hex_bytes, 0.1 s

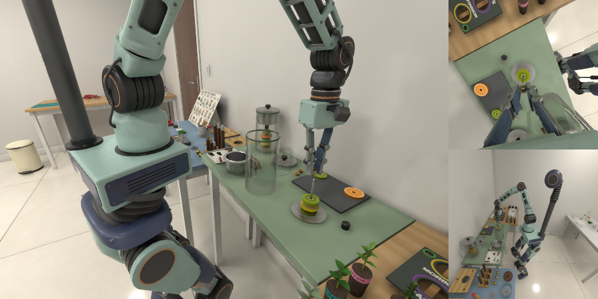R 240 273 487, 1 100 0, -96 1 -28, 17. Base. Camera 1205, -1 40 92, 100 3 0

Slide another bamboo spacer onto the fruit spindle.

83B806827800800800E87800800800
